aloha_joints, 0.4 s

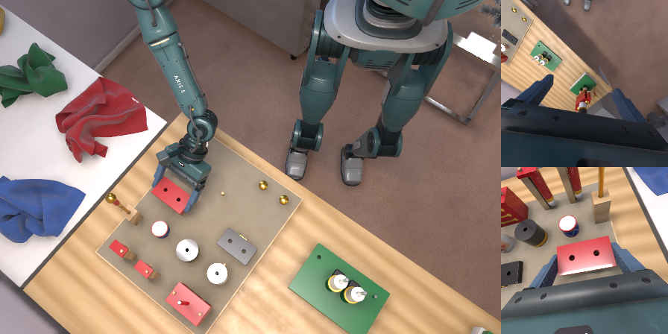R joints 45 73 -95 97 1 -45 -67, 436 -490 810, 61 -36 -71, -51 -86 0, 93. L joints 138 24 -125 65 -47 99 -150, 513 205 1315, 0 0 -100, 0 100 0, 110. Torso joints 478. Base. Camera 685 -266 1767, -34 -4 -94, -10 99 0
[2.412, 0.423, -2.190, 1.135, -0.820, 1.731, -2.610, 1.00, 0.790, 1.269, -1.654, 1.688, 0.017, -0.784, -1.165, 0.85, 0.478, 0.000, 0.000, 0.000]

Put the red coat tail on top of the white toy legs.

[2.412, 0.423, -2.190, 1.135, -0.820, 1.731, -2.610, 1.00, 0.842, 1.227, -1.619, 1.863, 0.104, -1.003, -1.248, 0.75, 0.478, 0.000, 0.000, 0.000]
